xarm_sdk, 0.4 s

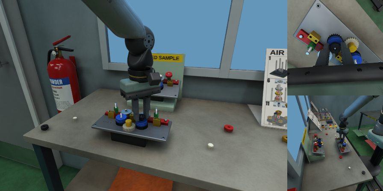R 504 6 91, 0 0 -100, -73 69 0, 24. Base. Camera 92 -137 345, 87 29 -39, 31 -95 -1
arm.set_servo_cartesian([504.1, 5.9, 91.0, -179.9, 0.1, -133.4])
arm.set_gripper_position(185)
base.move(0.0, 0.0, 0.0)

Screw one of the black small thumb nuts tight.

arm.set_servo_cartesian([503.5, 5.7, 90.4, -179.9, 0.1, -133.9])
arm.set_gripper_position(301)
base.move(0.0, -0.1, 0.0)
